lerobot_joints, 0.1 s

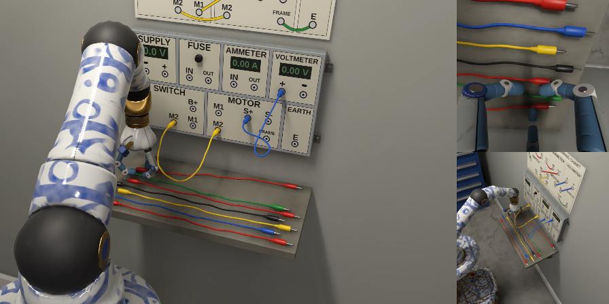R joints -16 52 6 74 -7 54 -42, 599 189 845, 0 0 -100, 42 91 0, 47, tips 0 -24 133, 16 10 133, -44 25 147. Torso joints 520. Base. Camera -290 -312 1456, 85 25 -47, 30 -95 5
{"j1.pos": -15.6, "j2.pos": 52.4, "j3.pos": 6.5, "j4.pos": 73.9, "j5.pos": -6.6, "j6.pos": 53.9, "j7.pos": -41.7, "grip.pos": 33, "thumb_x.pos": 0.0, "thumb_y.pos": -23.7, "thumb_z.pos": 132.7, "index_x.pos": 16.3, "index_y.pos": 9.9, "index_z.pos": 132.5, "middle_x.pos": -44.4, "middle_y.pos": 25.4, "middle_z.pos": 146.6, "t1.pos": 520.3, "forward.pos": 0.0, "left.pos": 0.0, "turn_left.pos": 0.0}

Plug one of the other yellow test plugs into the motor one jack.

{"j1.pos": -15.0, "j2.pos": 51.0, "j3.pos": 7.4, "j4.pos": 75.0, "j5.pos": -6.8, "j6.pos": 54.0, "j7.pos": -43.9, "grip.pos": 31, "thumb_x.pos": 0.0, "thumb_y.pos": -32.7, "thumb_z.pos": 135.7, "index_x.pos": 16.2, "index_y.pos": 9.9, "index_z.pos": 132.6, "middle_x.pos": -33.9, "middle_y.pos": 19.4, "middle_z.pos": 140.6, "t1.pos": 520.3, "forward.pos": 0.1, "left.pos": 0.0, "turn_left.pos": 0.0}
